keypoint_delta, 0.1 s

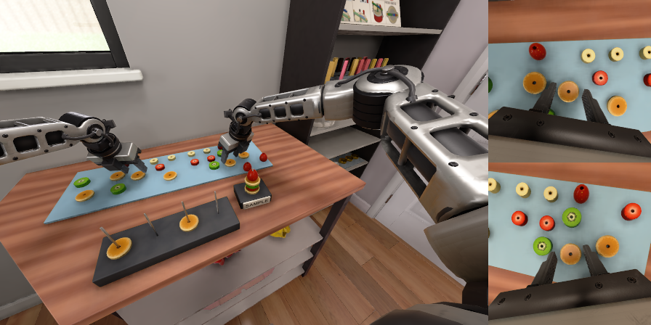R -53 345 507, -29 91 30, 71 -1 71, 51. L -371 345 431, -3 91 42, 100 0 8, 50. Base. Camera 388, 0 59 81, 100 0 0

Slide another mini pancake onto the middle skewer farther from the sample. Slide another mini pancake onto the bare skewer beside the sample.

R499515500 L500515499500500502500500502 B500500500
